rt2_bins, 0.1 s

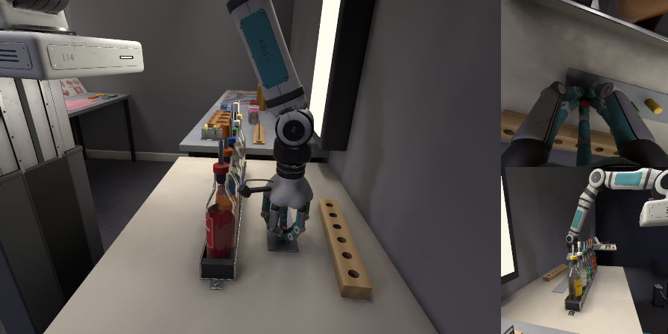R 615 -11 26, 0 0 -100, 46 89 0, 10, tips 0 -13 145, 13 -4 145, 8 10 145, -8 10 145, -12 -4 145. Base. Camera 625 -525 401, -17 91 -39, 98 20 4

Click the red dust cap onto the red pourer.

0 128 128 143 128 128 128 255 128 128 128 128 128 128 128 128 128 128 128 128 128 128 128 128 128 128
